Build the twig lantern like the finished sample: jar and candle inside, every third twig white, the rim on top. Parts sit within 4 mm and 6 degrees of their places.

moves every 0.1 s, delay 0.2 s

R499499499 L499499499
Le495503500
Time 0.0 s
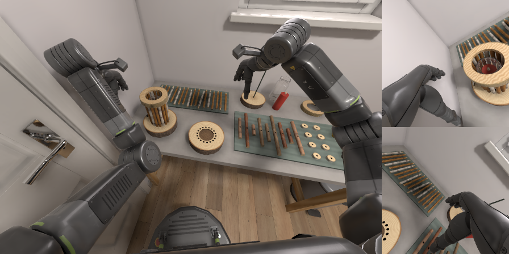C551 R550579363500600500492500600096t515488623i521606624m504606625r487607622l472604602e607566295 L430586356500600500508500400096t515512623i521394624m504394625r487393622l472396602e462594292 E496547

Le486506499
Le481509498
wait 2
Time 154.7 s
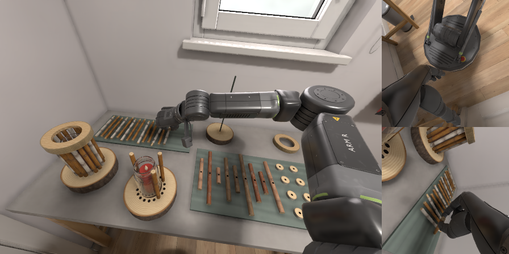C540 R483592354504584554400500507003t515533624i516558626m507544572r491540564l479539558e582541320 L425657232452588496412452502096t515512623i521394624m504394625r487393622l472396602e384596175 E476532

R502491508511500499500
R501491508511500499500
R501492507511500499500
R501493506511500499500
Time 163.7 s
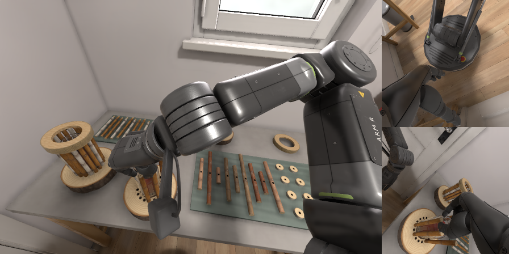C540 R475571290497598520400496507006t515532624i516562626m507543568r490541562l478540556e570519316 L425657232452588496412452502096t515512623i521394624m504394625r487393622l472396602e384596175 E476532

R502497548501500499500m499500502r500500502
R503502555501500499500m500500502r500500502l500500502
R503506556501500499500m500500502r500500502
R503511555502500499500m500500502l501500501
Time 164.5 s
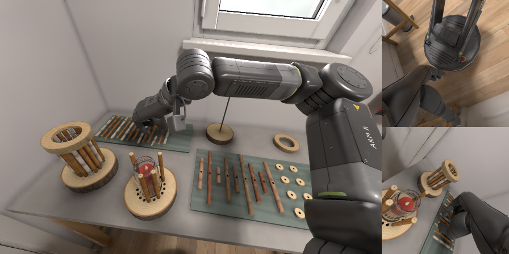C540 R476572327499597522400498507007t515531624i515562626m506543573r490540566l479540559e579531319 L425657232452588496412452502096t515512623i521394624m504394625r487393622l472396602e384596175 E476532

R502537541
R502539539502500499500
R502539539e492518506
R502540536502501499500
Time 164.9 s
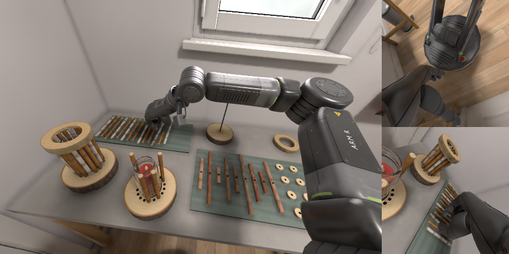C540 R477587345501597524400499507007t515531624i515562626m506543574r490540566l479539560e577540321 L425657232452588496412452502096t515512623i521394624m504394625r487393622l472396602e384596175 E476532

R502539532
R501535521
R501528510
R501516502
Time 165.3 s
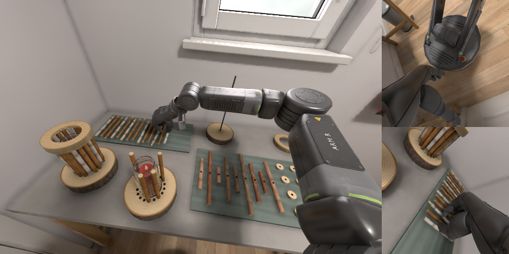C540 R477603359502597525400501508007t515531624i515562626m506543574r490540566l479539560e573547323 L425657232452588496412452502096t515512623i521394624m504394625r487393622l472396602e384596175 E476532

hold
hold
hold
hold
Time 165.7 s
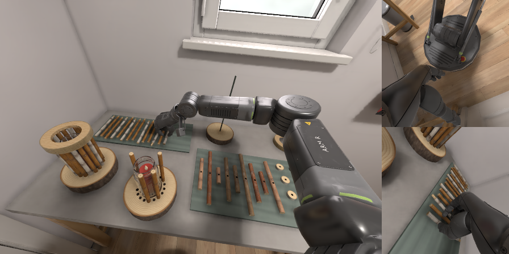C540 R477609361502597526400500508007t515531624i515562626m506543574r490540566l479539560e573550324 L425657232452588496412452502096t515512623i521394624m504394625r487393622l472396602e384596175 E476532

hold
hold
R500498498
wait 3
R501506496500499500500
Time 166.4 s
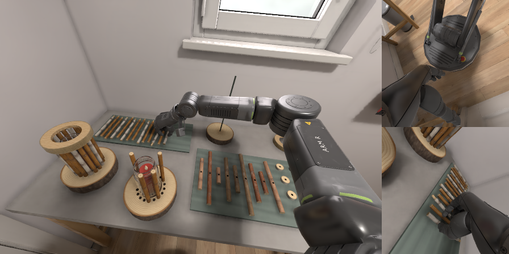C540 R477609360502597526400500508007t515531624i515562626m506543574r490540566l479539560e573549324 L425657232452588496412452502096t515512623i521394624m504394625r487393622l472396602e384596175 E476532

R500513494
R502516494e500504500
R502510496
R503505497
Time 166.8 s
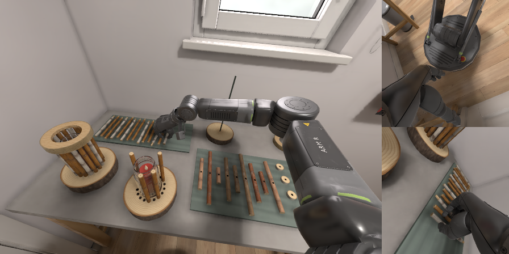C540 R477613359502597526400500507007t515531624i515562626m506543574r490540566l479539560e573551324 L425657232452588496412452502096t515512623i521394624m504394625r487393622l472396602e384596175 E476532

hold
hold
Rt500502500i500496500
R500499500t500504500i500494500
Rt500504500
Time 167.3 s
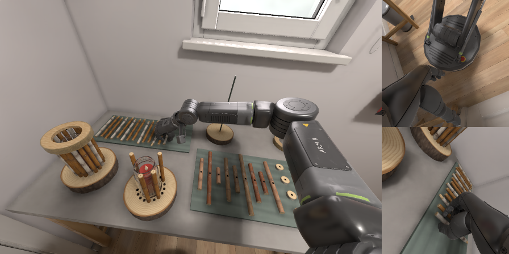C540 R478615358502597526400500507007t515531624i515562626m506543574r490540566l479539560e573551324 L425657232452588496412452502096t515512623i521394624m504394625r487393622l472396602e384596175 E476532

Rt500504500i501494500
Rt500504500i501494500
Rt500504500i500497500
Rt501503499i501495498m500500499r500500499l500500499
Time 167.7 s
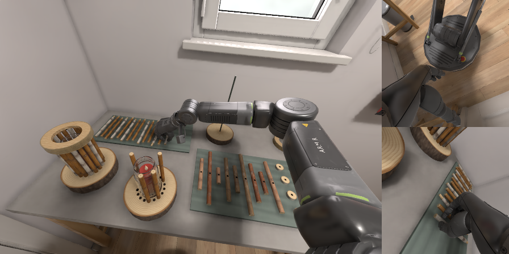C540 R478615358502597526400500507000t515535624i516556626m506543574r490540566l479539560e573551324 L425657232452588496412452502096t515512623i521394624m504394625r487393622l472396602e384596175 E476532

Ri501496498m500500497r500500497l500500498
R501500498l500500497
R501501490i500501499m500500497r500500497
R500500481i500501499m500500498l500501498
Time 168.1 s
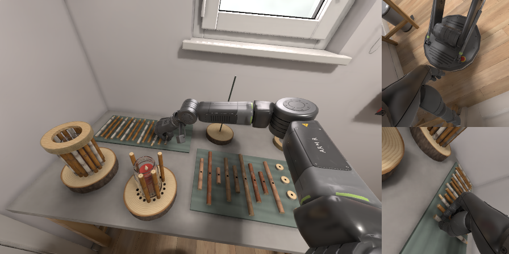C540 R477615358502597526400500507000t515535624i517551625m506543572r490540565l479539559e573551324 L425657232452588496412452502096t515512623i521394624m504394625r487393622l472396602e384596175 E476532

R499500475
R499500476
R499500482
R500500489t501503499r500501499
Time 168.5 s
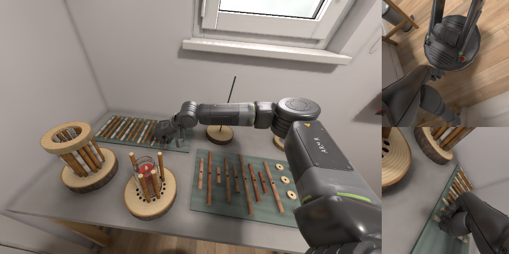C540 R477615352502597526400500507000t515535624i517550625m506543570r490540562l478540556e575551323 L425657232452588496412452502096t515512623i521394624m504394625r487393622l472396602e384596175 E476532

Rt500501500i500501500r500500499
Rt500499500r500500501
Rt500499500i500502501r500499501
Rt500498500i499503501
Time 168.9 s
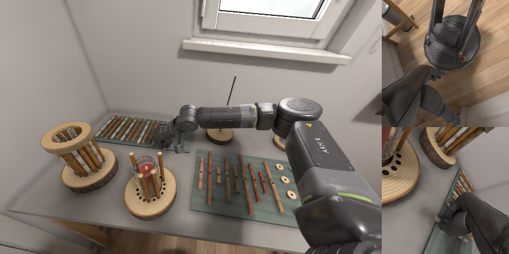C540 R477615348502597526400500507000t515534624i517550625m506543570r490541562l478540556e575551323 L425657232452588496412452502096t515512623i521394624m504394625r487393622l472396602e384596175 E476532

Rt500498500i499504501
Rt501494500i499508501m500500501l500500501
Rt500491500i498515500m500500502r500500502l500500502
Rt500494500i498518499m500500503
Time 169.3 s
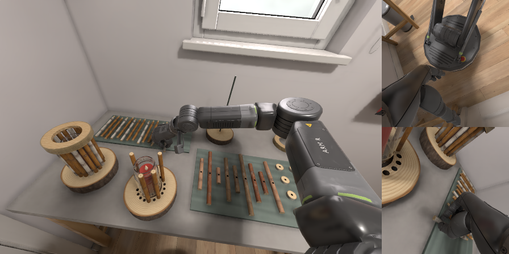C540 R477615348502597526400500507001t514532624i516552626m506543570r490540563l478540556e575551323 L425657232452588496412452502096t515512623i521394624m504394625r487393622l472396602e384596175 E476532

Rt500499500i499510499m500500503r500500502
Rt500503500i500501499r500500502l501500501
Rt500505500i500496500
Rt500505500
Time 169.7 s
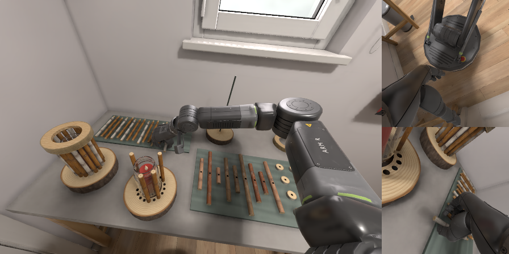C540 R477615348502597526400500507015t515525624i515567625m506543573r490540565l478540558e575551323 L425657232452588496412452502096t515512623i521394624m504394625r487393622l472396602e384596175 E476532

Ri500498500l500499501
R501499498
R500499493
R500499488
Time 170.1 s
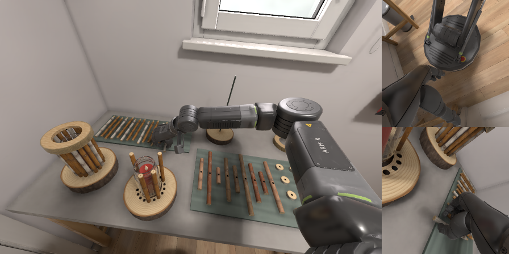C540 R477615348502597526400500507007t515531625i515563625m506543574r490540566l479539559e575551323 L425657232452588496412452502096t515512623i521394624m504394625r487393622l472396602e384596175 E476532

R500501490
R500503495
R500503498
R501502499
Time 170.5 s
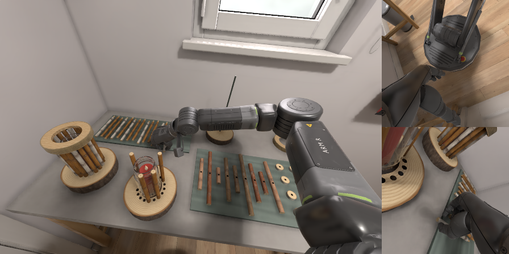C540 R477615345502597526400500507007t515531625i515563625m506543574r490540566l479539560e575551323 L425657232452588496412452502096t515512623i521394624m504394625r487393622l472396602e384596175 E476532

hold
R501500500
hold
hold
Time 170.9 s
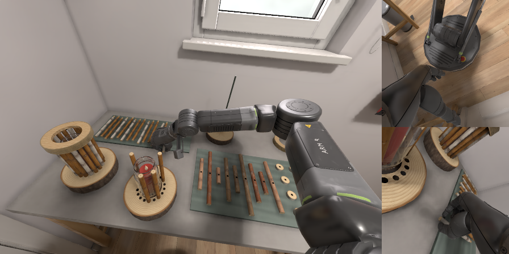C540 R477617345502597526400500507007t515531625i515563625m506543574r490540566l479539560e575552323 L425657232452588496412452502096t515512623i521394624m504394625r487393622l472396602e384596175 E476532

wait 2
R501500499t500503500i500497500
Rt500505500i500495500
Rt500505500i501495500
Rt500505500i501494500
Rt500502499i500497499
Rm500500499r500501499l500500499
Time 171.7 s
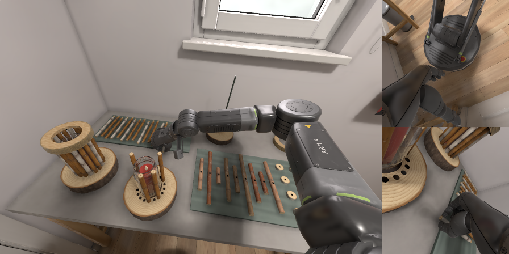C540 R477617344502597526400500507002t515535625i516559626m506543574r490540566l479539560e575552323 L425657232452588496412452502096t515512623i521394624m504394625r487393622l472396602e384596175 E476532

R500499500r500501498
R500496500m500500498l500501498e499495500
R500492500501500500500
R501486501503500500500
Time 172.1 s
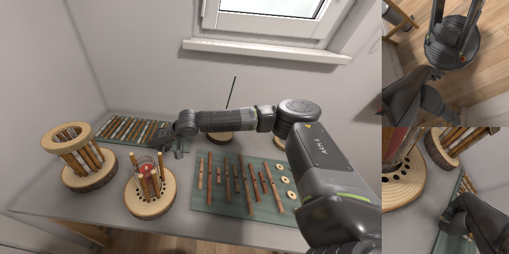C540 R477617344502597526400500507002t515534624i516558625m506543573r490541565l478539559e575552323 L425657232452588496412452502096t515512623i521394624m504394625r487393622l472396602e384596175 E476532

R501482502504500500500
R501478503504500500500
R501478504504500499500
R501479505505500499500
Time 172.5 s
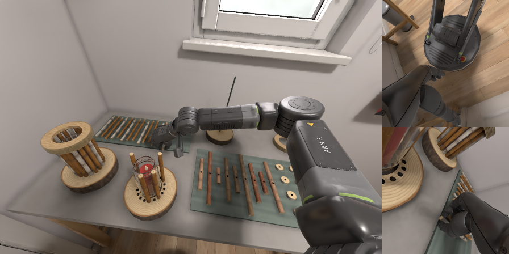C540 R477612346502596529400500507002t515534624i516558625m506543572r490541564l478540558e576549323 L425657232452588496412452502096t515512623i521394624m504394625r487393622l472396602e384596175 E476532

R501480506506500500500
R501481506506500500500
R501482507506500500500
R501483507507500499500e500490499
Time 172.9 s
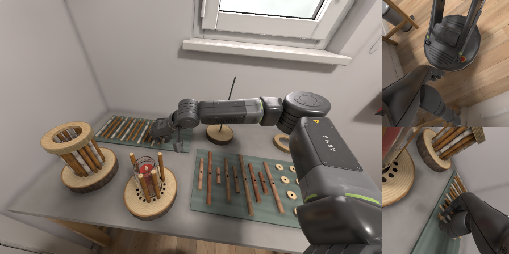C540 R477605348503594535400500507002t515534624i516558625m506543572r490541564l478540558e576546323 L425657232452588496412452502096t515512623i521394624m504394625r487393622l472396602e384596175 E476532

R501484508508500499500e500490499
R501485507508500499500
R501485508508500500500
R501486508509500500500
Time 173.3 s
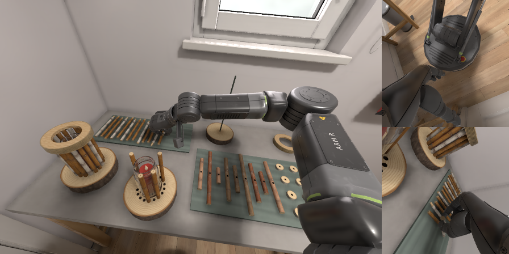C540 R477597351504589545400501507002t515534624i516558625m506543572r490541564l478540558e577541322 L425657232452588496412452502096t515512623i521394624m504394625r487393622l472396602e384596175 E476532

R502487508509500499500
R501489508510500499500
R501490508510500499500
R501491508511500500500
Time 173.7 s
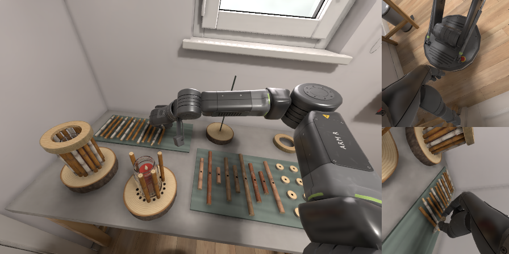C540 R477592355504584554400500507002t515534624i516558625m506543572r490541564l478540558e577540321 L425657232452588496412452502096t515512623i521394624m504394625r487393622l472396602e384596175 E476532

R502491508511500499500
R502492507511500499500
R501493506511500499500
R501496504508500500500
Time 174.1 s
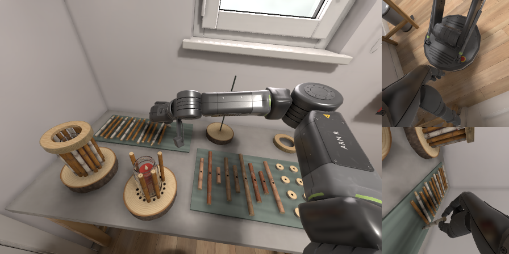C540 R478588359505574567400501507002t515534624i516558625m506543572r490541564l478540558e577540321 L425657232452588496412452502096t515512623i521394624m504394625r487393622l472396602e384596175 E476532

hold
R501498500
hold
hold
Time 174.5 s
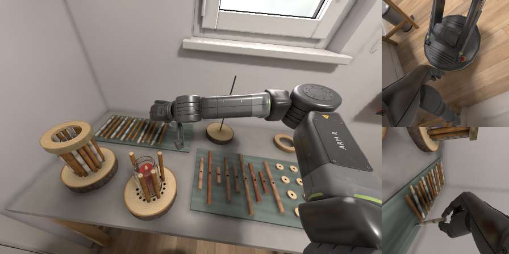C540 R478586361505568573400500507002t515534624i516558625m506543572r490541564l478540558e577541322 L425657232452588496412452502096t515512623i521394624m504394625r487393622l472396602e384596175 E476532

Rt502507498i501495498m500500499r500500499
R501498499499500500500t502511497i501491497m500500497r500500497l501500498
R503489499494499500500t502512496i501490496
R505478498489499501500i502490497m500500497r500500497l501501498e507481494
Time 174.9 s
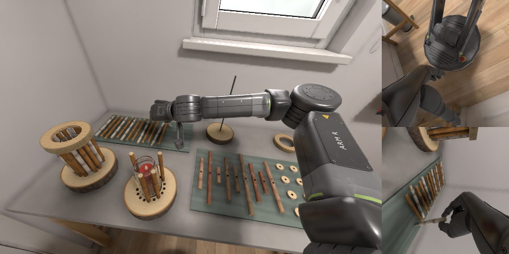C540 R478586361505568573400500507001t515535624i516558625m506544571r490541564l478540557e577541322 L425657232452588496412452502096t515512623i521394624m504394625r487393622l472396602e384596175 E476532

R506471491487499502500m500500497r500500497l500501498
R507472483486499502500m500500497l500500498
R509477474486499501500t501510497i501489496m500500497r500500497l500500498
R510481468486499501500
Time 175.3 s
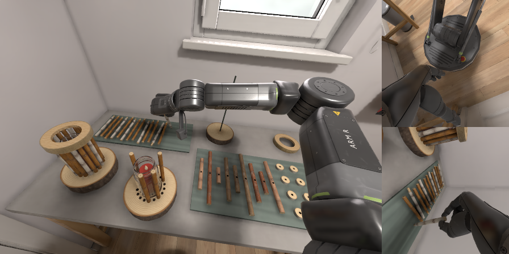C540 R479580360504576565400500506000t516536624i516558625m507544568r490541561l479541555e579535320 L425657232452588496412452502096t515512623i521394624m504394625r487393622l472396602e384596175 E476532

R510484464486499501500m500500497r500501498l500501498
R510484464486499501500
R510485464486499501500e510493493
R510486465486499501500m500501499r499501499l500501499e511494493
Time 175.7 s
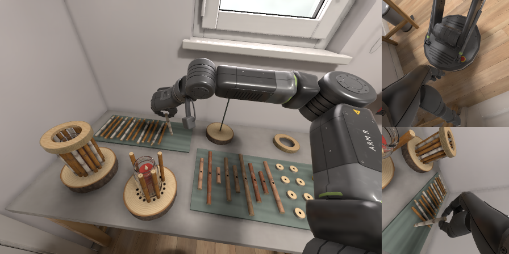C540 R482572347502587549400499505000t516536624i516558625m507544565r490541558l479541553e583532317 L425657232452588496412452502096t515512623i521394624m504394625r487393622l472396602e384596175 E476532

R510489465486499501500e511495493
R510492465486499501500
R509494463489499501500
R508498461492498501500
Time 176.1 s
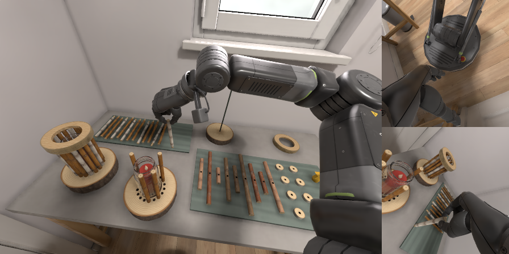C540 R487568331499596529400498503000t516536624i516558625m507545563r490542557l478542551e589530314 L425657232452588496412452502096t515512623i521394624m504394625r487393622l472396602e384596175 E476532

R507501457495498500500
R506504456498498500500
R505504461500498500500e504495496
R504504469500498500500e502493496
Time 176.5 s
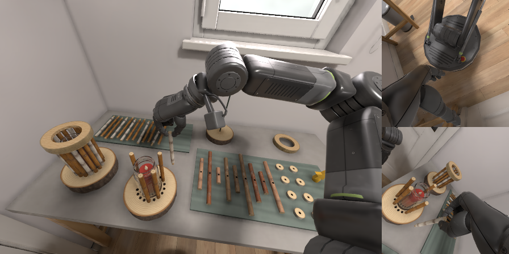C540 R490567314498598519400498501000t516536624i516558625m507545563r490542556l478542551e592530312 L425657232452588496412452502096t515512623i521394624m504394625r487393622l472396602e384596175 E476532

R503502482
R502501493499499500500
hold
hold
